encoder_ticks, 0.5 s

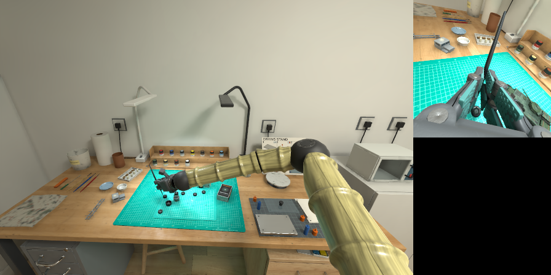R joints 102 26 64 101 -149 -27 79, 874 121 89, 64 57 -51, 67 -74 1, 7. Torso joints 520. Base. Camera 142 -15 645, 91 -15 -38, -16 -99 0
3205,2342,2771,3192,349,1738,2949,7,520,0,0,2048

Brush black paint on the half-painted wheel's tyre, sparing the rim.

3201,2345,2772,3194,345,1737,2949,0,520,0,0,2048
